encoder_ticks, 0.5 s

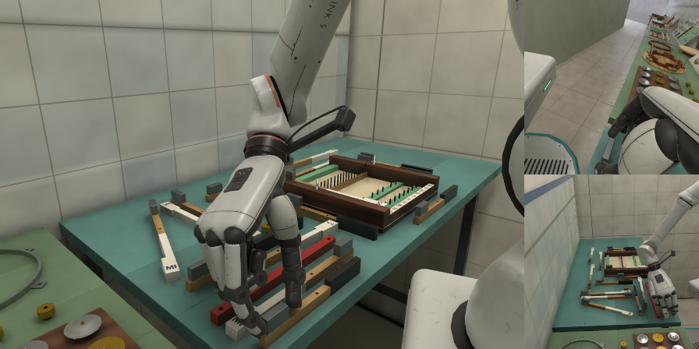R joints 29 16 132 16 76 -140, 337 -23 44, -33 11 -94, 33 95 0, 27, tips 21 33 177, 22 101 178, 9 61 105, -14 57 94, -30 55 84. Torso joints 486. Base. Camera 188 339 350, 39 -86 -31, -91 -41 -1
2374,2225,3552,2228,2911,453,27,21,33,177,22,101,178,9,61,105,-14,57,94,-30,55,84,486,0,0,2048

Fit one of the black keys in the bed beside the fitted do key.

2374,2224,3553,2230,2909,452,19,21,36,177,21,95,178,9,61,105,-15,57,94,-30,55,84,486,0,0,2048
